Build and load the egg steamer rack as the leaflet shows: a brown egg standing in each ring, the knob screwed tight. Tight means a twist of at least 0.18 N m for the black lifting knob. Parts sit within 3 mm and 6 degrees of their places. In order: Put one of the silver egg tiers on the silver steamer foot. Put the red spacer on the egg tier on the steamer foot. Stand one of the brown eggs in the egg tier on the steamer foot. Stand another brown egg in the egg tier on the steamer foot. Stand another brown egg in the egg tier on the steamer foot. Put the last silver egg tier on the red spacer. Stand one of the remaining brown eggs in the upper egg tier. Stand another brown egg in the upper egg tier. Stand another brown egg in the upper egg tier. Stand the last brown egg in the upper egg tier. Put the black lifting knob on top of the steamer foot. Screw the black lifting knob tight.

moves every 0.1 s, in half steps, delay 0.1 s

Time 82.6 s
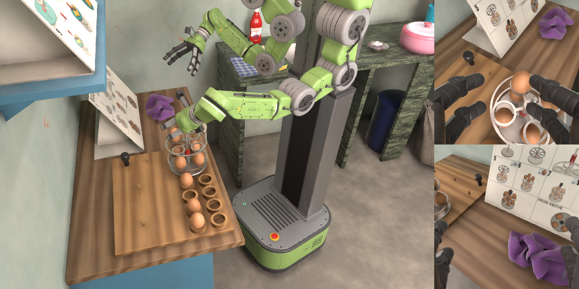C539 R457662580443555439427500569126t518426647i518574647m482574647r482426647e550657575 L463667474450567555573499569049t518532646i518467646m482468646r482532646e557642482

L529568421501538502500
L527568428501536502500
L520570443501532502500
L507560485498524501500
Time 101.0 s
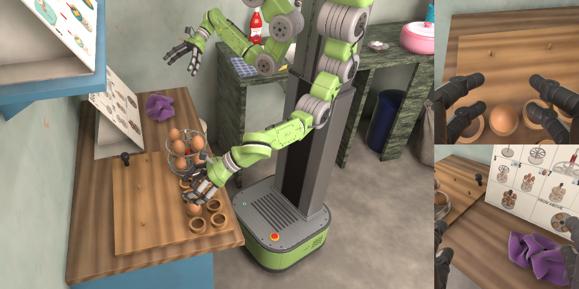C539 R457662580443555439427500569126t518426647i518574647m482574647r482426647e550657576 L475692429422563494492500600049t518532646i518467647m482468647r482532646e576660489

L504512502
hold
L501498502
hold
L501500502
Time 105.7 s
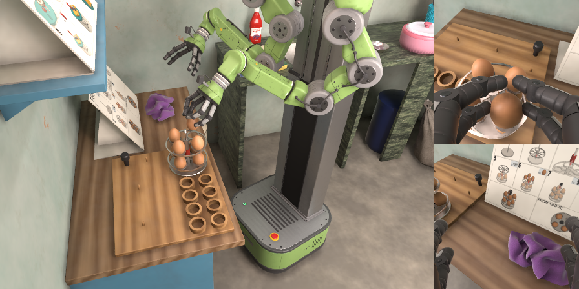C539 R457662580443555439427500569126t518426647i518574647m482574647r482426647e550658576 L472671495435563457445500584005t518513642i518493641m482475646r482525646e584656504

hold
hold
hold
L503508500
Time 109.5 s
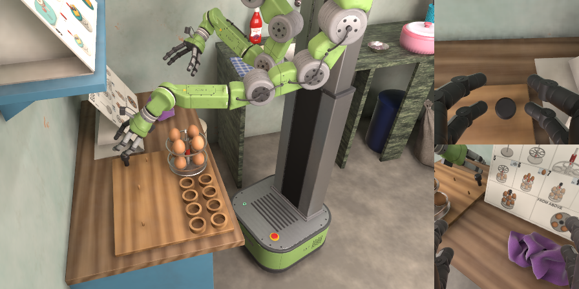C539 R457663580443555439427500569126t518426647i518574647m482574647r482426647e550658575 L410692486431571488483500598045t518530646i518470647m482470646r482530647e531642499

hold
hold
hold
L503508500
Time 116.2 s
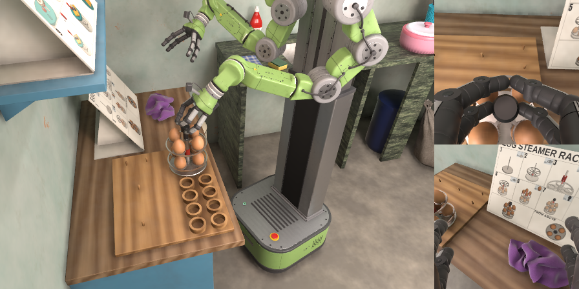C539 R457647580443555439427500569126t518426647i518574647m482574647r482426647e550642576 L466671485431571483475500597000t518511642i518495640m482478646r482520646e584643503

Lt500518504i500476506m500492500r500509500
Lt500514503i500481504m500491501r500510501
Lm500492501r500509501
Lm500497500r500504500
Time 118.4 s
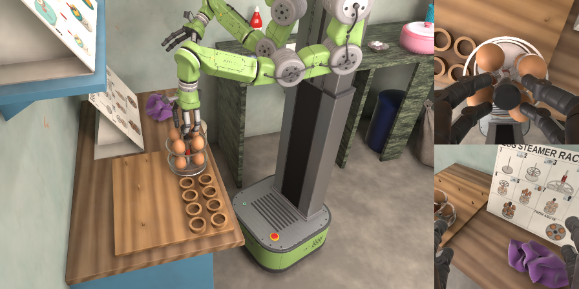C539 R457647580442555439427500569126t518426647i518574647m482574647r482426647e550642575 L468673486490599496448498585030t518523646i518477646m482476646r482523646e552625498

L503500500507494485500i500499501m500499501r500501501
L503500500504496492500t500503501i500497501m500497501
hold
hold
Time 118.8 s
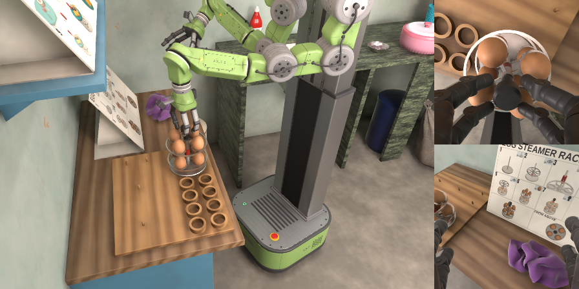C539 R457647580443555439427500569126t518426647i518574647m482574647r482426647e550642575 L469674486500600500444500583029t518523646i518478647m482477647r482522647e545619497

hold
hold
Lt500495500i500506500m500506500r500494500
Lt500489500i500511500m500511500r500489500
Lt500498499i500503499m500503499r500497499
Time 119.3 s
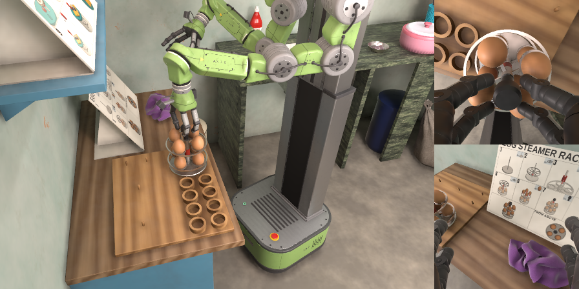C539 R457647580443555439427500569126t518426647i518574647m482574647r482426647e550642575 L469674486500600500444500583024t518520647i518480647m482480647r482520647e545619497

Lt500494498i500509497m500509497r500491497
Lt500496500i500504500m500504500r500496500
Lt500497501i500503501m500503501r500497501
Lt500502501i500498501m500499501r500501501
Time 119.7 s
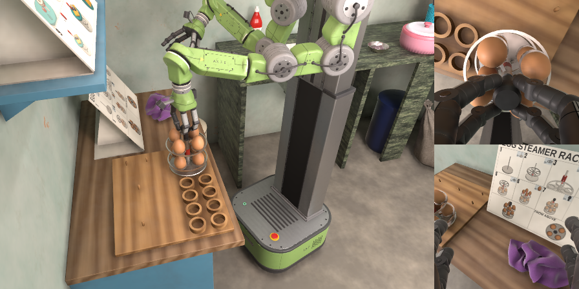C539 R457647580443555439427500569126t518426647i518574647m482574647r482426647e550642575 L469674486500600500444500583011t518514646i518487646m482487646r482513646e545619497

L503500500t500497498i500505497m500505497r500494497
Lt500492496i500512494m500512494r500488494
Lt500489495i500516493m500516493r500484492
Lm500513494
Lr500486494
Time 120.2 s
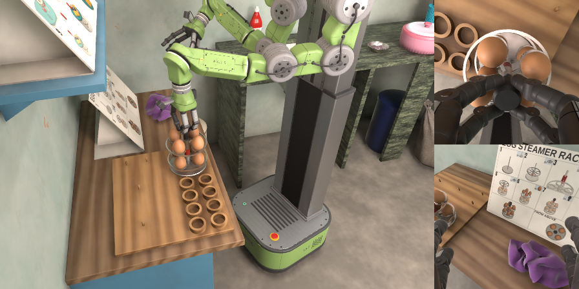C539 R457647580443555439427500569126t518426647i518574647m482574647r482426647e550642575 L469674486500600500444500583005t519511645i518490645m482491644r482510645e545619497

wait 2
L503500500500512500500
Re500498500 L503502500500530500500e497512500
L503502500500562500500
L503500500500592500500
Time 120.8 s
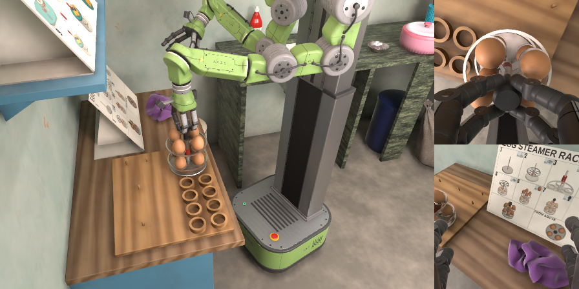C539 R457647580443555439427500568126t518426647i518574647m482574647r482426647e550641575 L469674486500600500453500588005t519511645i518490645m482492644r482510645e545620497

L503500500500606500500
L503502500500608500500
L503500500502608499500
L503500500502610499500
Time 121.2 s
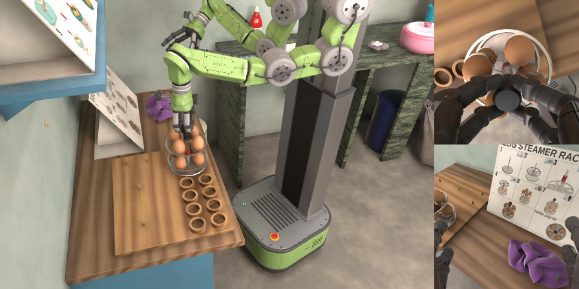C539 R457647580443555439427500569126t518426647i518574647m482574647r482426647e550641575 L469674486500600500525500597005t519510644i518490645m482492644r482510645e544624497

L503500500500610500500
L503500500500608500500
L503500500500608500500
L503500500501610502500
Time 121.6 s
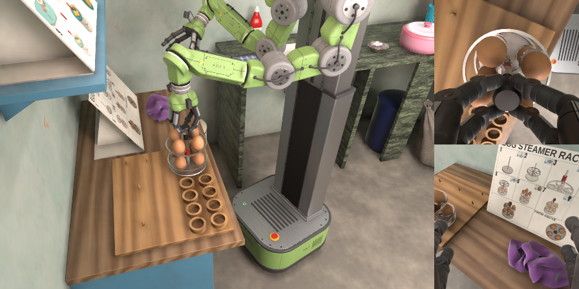C539 R457647580443555439427500569126t518426647i518574647m482574647r482426647e550641575 L468674486500600500588500547005t519510644i518490645m482492644r482510645e543626496

L504500502500610500500
L503500500500608500500
L503500500500608500500
L504500499500608500500
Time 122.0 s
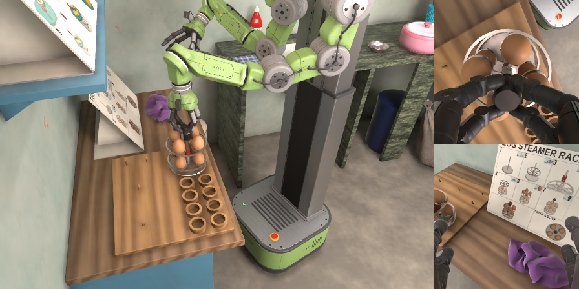C539 R457647580443555439427500569126t518426647i518574647m482574647r482426647e550641575 L468674486500600500591500458004t519510644i518490645m482492644r482510645e543630496

L504500499500610500500
L504500499500610500500
L504500499500608500500
L504500499500608500500
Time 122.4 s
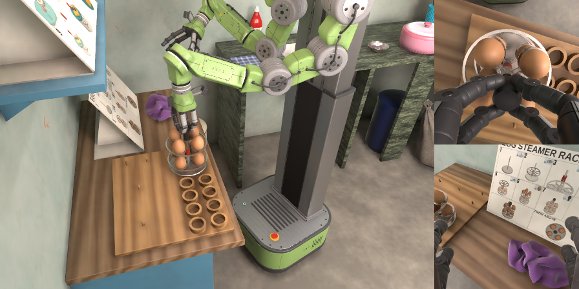C539 R457647580443555439427500569126t518426647i518574647m482574647r482426647e550641575 L468674486500600500539500408004t519510644i518490645m482492644r482510645e542632496

L504500499500608500500
L504500499500608500500
L503500498500608500500
L503500498500610500500e500502500
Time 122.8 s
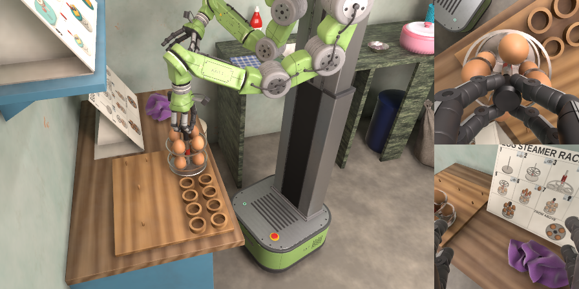C539 R457647580443555439427500569126t518426647i518574647m482574647r482426647e550641575 L468674486500600500450501413004t519510644i518490645m482492644r482510645e541635496

L503500498500610500500
L503500498501608502500e501500502
Re498506501 L502498499501608502500e502498499
L502498499500608503500
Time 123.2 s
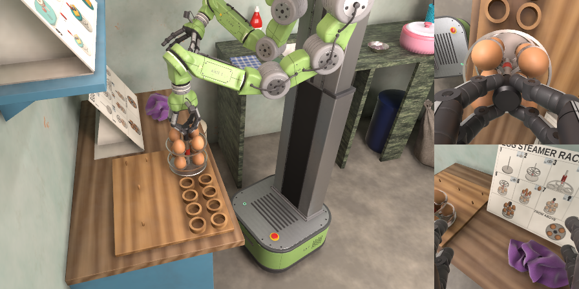C539 R457647580443555439427500569126t518426647i518574647m482574647r482426647e550640575 L469674486501600501405501468004t519510644i518490645m482492644r482510645e541635496

L502498499498610501500
L502498499500604500500
L502498499500574500500
L502498499501542502500m500511495r500487494
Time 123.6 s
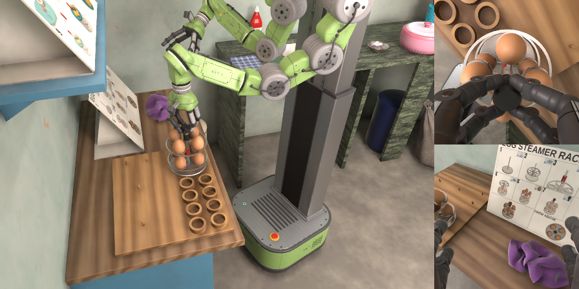C539 R457647580442555439427500569126t518426647i518574647m482574647r482426647e550641575 L469674486501600500411500546004t519510644i518490645m482492644r482510645e541636496

L502496499501518502500t499498499i500507497m500505498r500493497
L502494499t499506501i500496500m500495501r500504500
L503494500500500500500t499511502i500489502m500487503r500511502
Lt500511502i500488502m500486503r500512502
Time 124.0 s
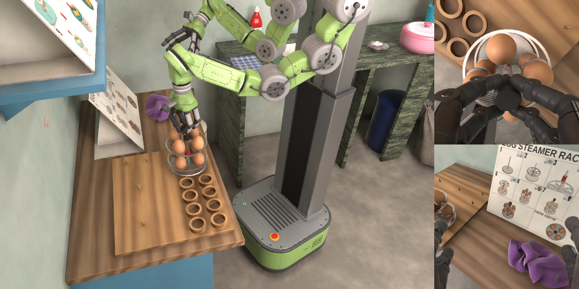C539 R457647580443555439427500569126t518426647i518574647m482574647r482426647e550641575 L469674486500600500422500563010t519514645i518488645m482489645r482512645e541636496

Li500490502m500489502r500510502
Lt500502500i500496500m500496500r500504500
L503500500500494500500i500499500
L502500499500458500500m500501500
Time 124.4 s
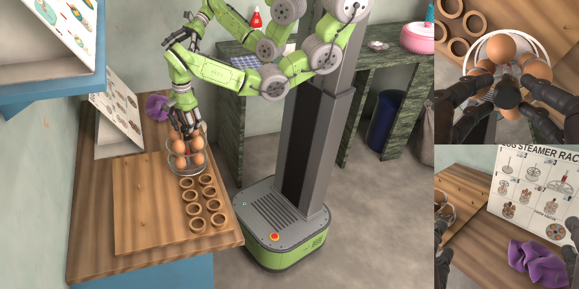C539 R457647580443555439427500569126t518426647i518574647m482574647r482426647e550641575 L469674486500600500422500562029t519522646i518477647m482477647r482523647e541636496

L502498499500418500500
L503498500500400500500
L503498500500396500500
L503498500500396500500
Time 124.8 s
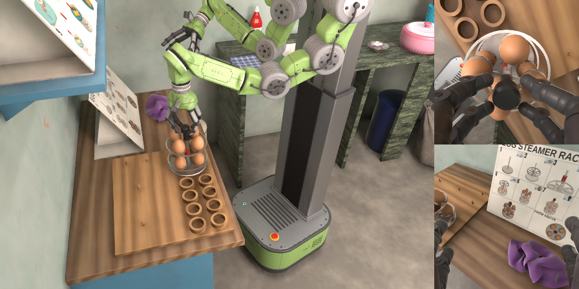C539 R457647580443555439427500569126t518426647i518574647m482574647r482426647e550641575 L469674486500600500401500517029t518522646i518478647m482478647r482522646e541634496

L503500500500398500500
L503500500500398500500
L503498500500398500500
L503498500500398500500
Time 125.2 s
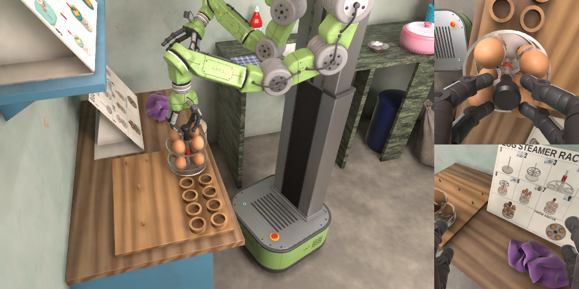C539 R457647580443555439427500569126t518426647i518574647m482574647r482426647e550641575 L469674486500600500425500434029t518522646i518478647m482478647r482522646e543630496

L503498500499398498500
L503498500499396498500
L503500500500398500500
L502500499501398502500
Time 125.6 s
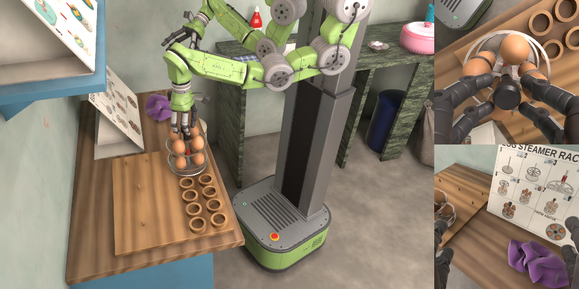C539 R457647580443555439427500569126t518426647i518574647m482574647r482426647e550641575 L469674486501600500493500400029t518522646i518478647m482478647r482522646e543626497

L502498499500396500500
L503498500500398500500e500488500
L503498500500398500500
L503500500500398500500
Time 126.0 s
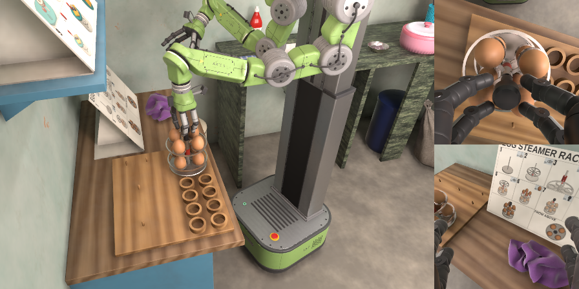C539 R457647580443555439427500569126t518426647i518574647m482574647r482426647e550641575 L469674486500600500565500424029t518522646i518478647m482478647r482522646e544623497

L503498500500398500500
L503498500500396500500
L502498499500396500500
L502498499500398500500e500488500
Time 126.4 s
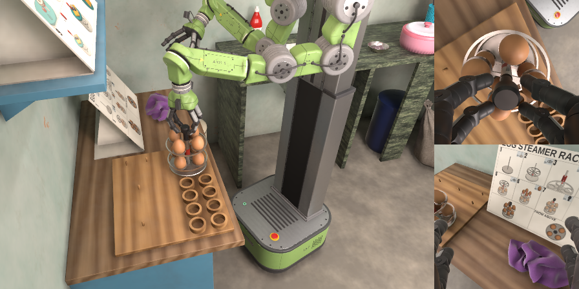C539 R457647580443555439427500569126t518426647i518574647m482574647r482426647e550641575 L469674486500600500600500492029t518522646i518478647m482478647r482522646e544619497

L503498500500398500500
L503498500500398500500
L503498500498398501500
L503498500498396501500
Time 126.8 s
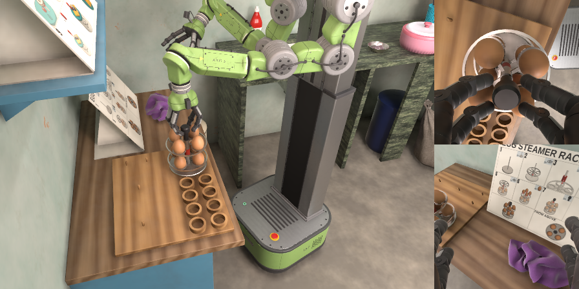C539 R457647580443555439427500569126t518426647i518574647m482574647r482426647e550641575 L469674486500600500576499565029t518522646i518478647m482478647r482522646e545615497

L503500500500396500500
L503500500500398500500e499490498
L502498499500398500500e500500500
L502498499500398500500
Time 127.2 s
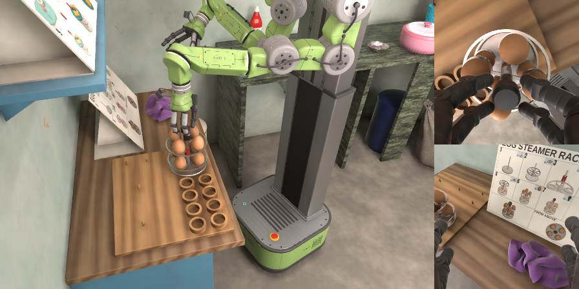C539 R457647580443555439427500569126t518426647i518574647m482574647r482426647e550641575 L469674486500600500509500600029t518522646i518478647m482478647r482522646e545613497

L503498500500402500500
L503498500500428500500e500494500
L503498500500458500500t500498500i500503500m500503500r500498500
Re498500501 L503498500500480500500t500492500i500508500m500509500r500492500e500508500
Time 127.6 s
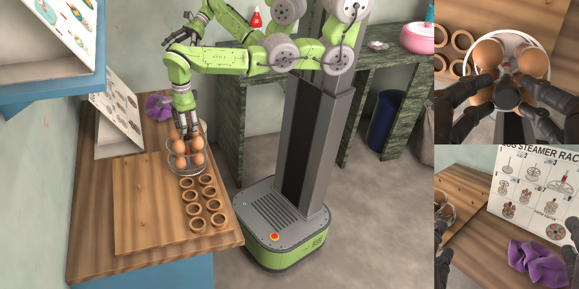C539 R457647580443555439427500569126t518426647i518574647m482574647r482426647e550642575 L468674486500600501452500588029t518522646i518478647m482478647r482522646e545611497

L503498500498492501500t500494500i500506499m500505499r500494500
Lt500496499i500507498m500507498r500494499
L503498500500500500500t500499500i500502500m500503500r500499500
Lt500496501i500503501m500504501r500496501
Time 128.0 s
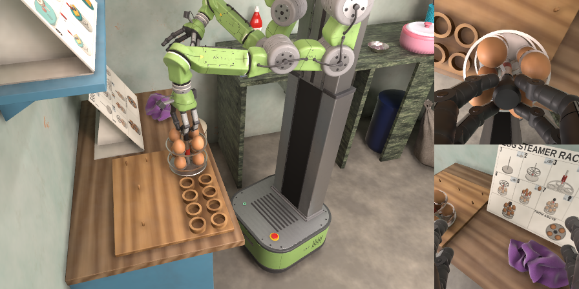C539 R457647580443555439427500569126t518426647i518574647m482574647r482426647e550642576 L469674486500600500444500583015t518516646i518485646m482485646r482516646e545613497

Lt500497501i500503501
L503500500500502500500i500501500m500501500r500498500
L503502500500512500500t500497498i500506497m500507497r500495497
L503504500500528500500t500493496i500511495m500512494r500489495
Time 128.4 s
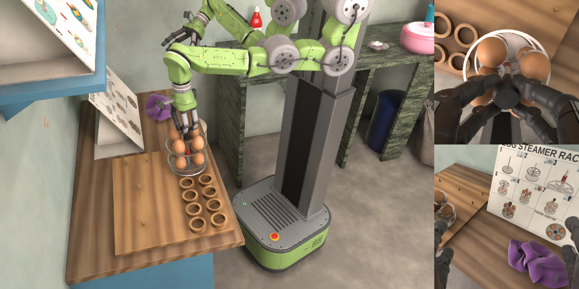C539 R457647580443555439427500569126t518426647i518574647m482574647r482426647e550642576 L469673486500600500444500583011t518513647i518486647m482487647r482514647e545612497

L503504500500560500500t500492496i500514494m500514494r500487494
L503502500500592500500t500491496i500515494m500514494r500488495
L503500500500606500500t499491496m500513494r500488494
L501500502501610502500i500514494
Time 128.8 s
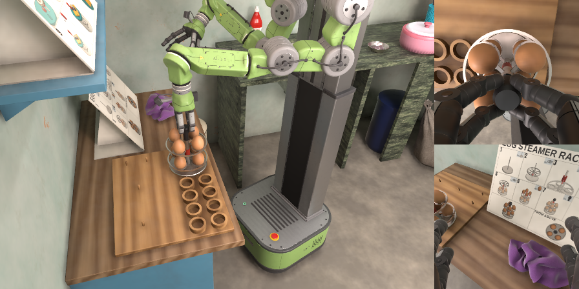C539 R457647580443555439427500569126t518426647i518574647m482574647r482426647e550642576 L469674486500600500495500600005t519510645i518489645m482492645r482510645e545615497

L501500502500610500500r500488495
L503500500500608500500
L503498500500608500500
L503498500500608500500
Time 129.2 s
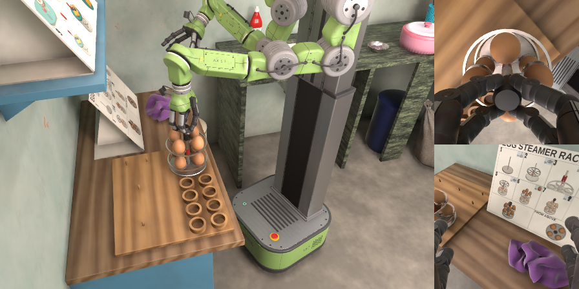C539 R457647580443555439427500569126t518426647i518574647m482574647r482426647e550642576 L469674486500600500570500572005t519510645i518490645m482492645r482510645e545618497

L503500500500610500500
L504498502500610500500
L504498502500608500500
L503500500500610500500
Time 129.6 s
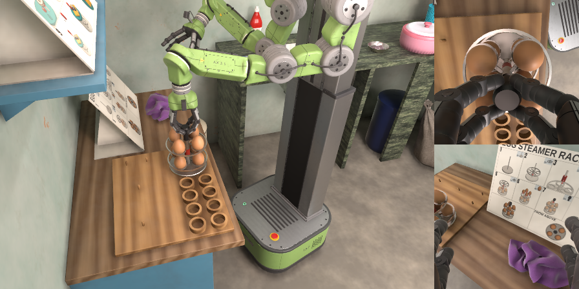C539 R457647580443555439427500569126t518426647i518574647m482574647r482426647e550642575 L468674486500600500600500497004t519510645i518490645m482492645r482509645e545622497

L503498500500610500500
L504498502500608500500
L503498500500608500500
L504498499500610500500
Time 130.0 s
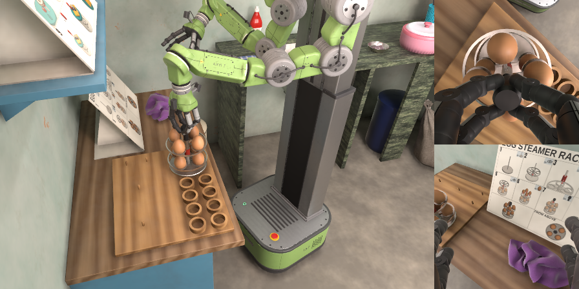C539 R457647580443555439427500569126t518426647i518574647m482574647r482426647e550642575 L468674486500600500566500425004t519510645i518490645m482492645r482509645e544625497

L504498499500608500500
L504498499500608500500i501514493r501489495
L504498499500608500500
L504498499500608500500
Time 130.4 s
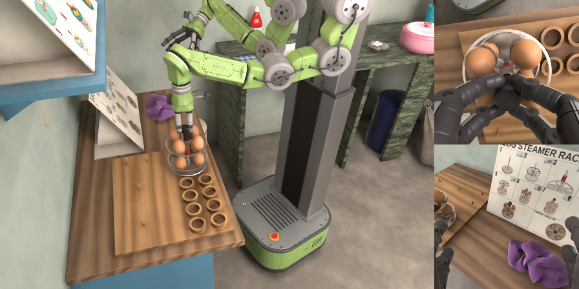C539 R457647580443555439427500569126t518426647i518574647m482574647r482426647e550642575 L468674486500600501499501400004t519510645i518490645m482492645r482509645e543627496

L504498499498610501500
L503498498498610501500
L503498498500608500500
L502498499500608500500
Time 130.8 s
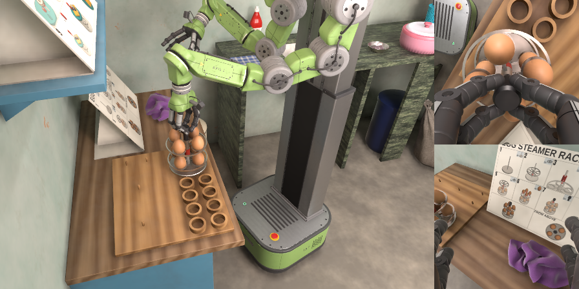C539 R457647580443555439427500569126t518426647i518574647m482574647r482426647e550642575 L469674486500600500419500441004t519510645i518490645m482492645r482509645e543631496

L502498499500608500500
L502498499500608500500
L502498499501610502500
L502498499501604502500t499491497i500515494m500514494r500486494
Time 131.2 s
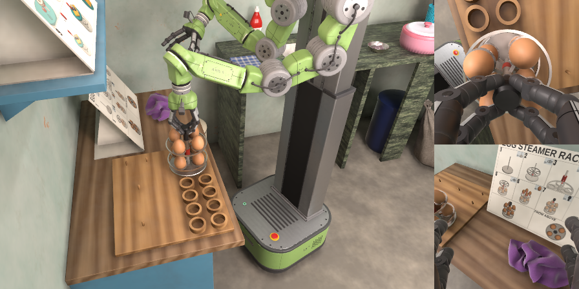C539 R457647580443555439427500569126t518426647i518574647m482574647r482426647e550642576 L469674486501600500400501508004t519510645i518490645m482492645r482509645e542633496

L502498499500574500500
L502496499500542500500i500514494r500487494
L502496499500518500500t499496497i500508496m500507496r500493496
L502494499t499505500i500497500m500495500r500504500
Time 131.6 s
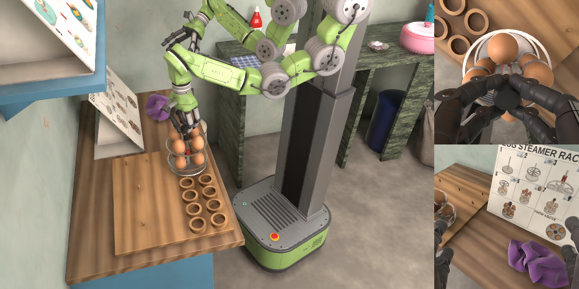C539 R457647580443555439427500569126t518426647i518574647m482574647r482426647e550642576 L469674486500600500421500561004t519510645i518490645m482492645r482509645e541635496

Lt499511501i500489501m500487501r500511501
Lt499512502i500488502m500486502r500512502
L503496500500500500500i500490501m500487501r500511501
Lt500503501i500496501m500495501r500505501
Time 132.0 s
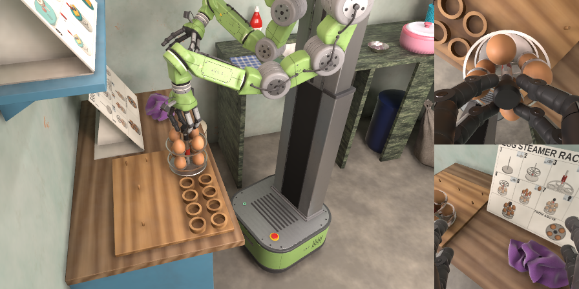C539 R457647580443555439427500569126t518426647i518574647m482574647r482426647e550642576 L468673486500600500422500563026t518521647i518480647m482480646r482520646e541634496

L504500502500494500500i500499500m500499500r500501500
L503500500500456500500t500499500r500499500
L503500500500418500500i500501500m500501500
L503498500500400500500
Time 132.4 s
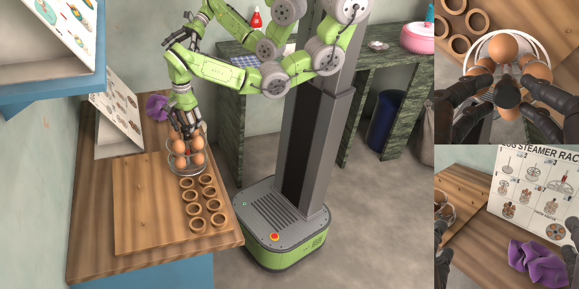C539 R457647580443555439427500569126t518426647i518574647m482574647r482426647e550642575 L469674486500600500410500544029t518522647i518477647m482477647r482523647e542633496

L503498500500398500500m500501500
L503498500500398500500
L502498499498396501500
L502500499498396501500
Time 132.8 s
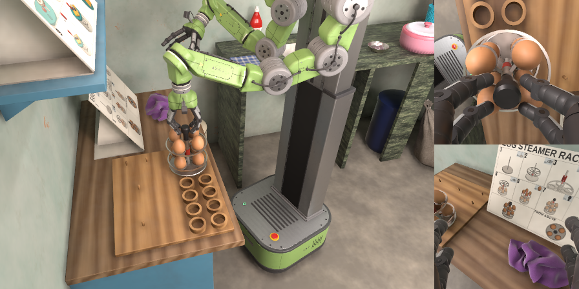C539 R457647580443555439427500569126t518426647i518574647m482574647r482426647e550642576 L469674486500600500405500468028t518522647i518478647m482478647r482522646e543630496

L503500500500398500500
L503498500500398500500
L502498499500396500500e500490500
L503498500500398500500
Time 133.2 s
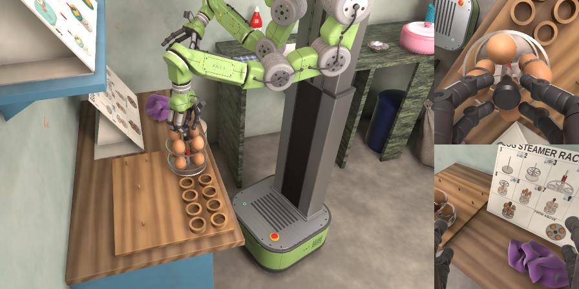C539 R457647580443555439427500569126t518426647i518574647m482574647r482426647e550642576 L468673486500600500455500410028t518522647i518478647m482478647r482522646e543627496

L503498500500398500500
L503498500500398500500
L503498500500398500500
L503498500500396500500
